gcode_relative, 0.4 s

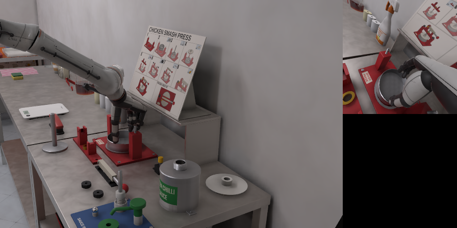R 694 142 70, -3 8 -100, 86 51 2, 87, tips 23 16 179, 35 131 180, 8 117 177, -14 61 80, -31 59 73. Base. Camera 186 -1100 615, 47 82 -33, 87 -49 2

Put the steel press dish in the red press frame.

G91 G1 X-0.1 Y9.3 Z12.5 A-1.5 B-1.1 C0.3 S95.2
M100 (thumb) -0.7 -20.9 1.3
M100 (index) 0.0 9.8 0.1
M100 (middle) 0.5 14.9 2.2
M100 (ring) 0.2 -3.4 3.8
M100 (little) 0.0 -0.5 3.0
